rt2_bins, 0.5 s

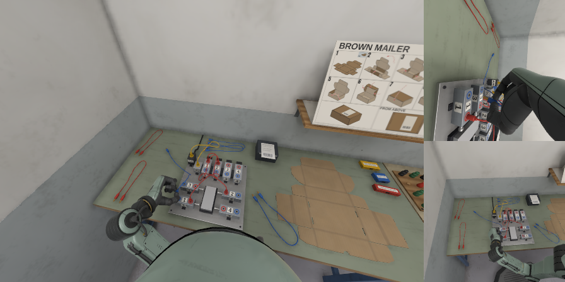R 395 190 124, 38 -65 -65, 87 50 1, 0, tips 23 42 128, 25 66 131, 8 54 76, -13 52 68. Base. Head 7 46. Camera 109 8 755, 69 8 -72, 11 -99 0

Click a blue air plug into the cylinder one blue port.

0 127 127 106 128 128 129 255 128 128 128 128 128 128 128 128 128 128 128 128 128 128 128 128 128
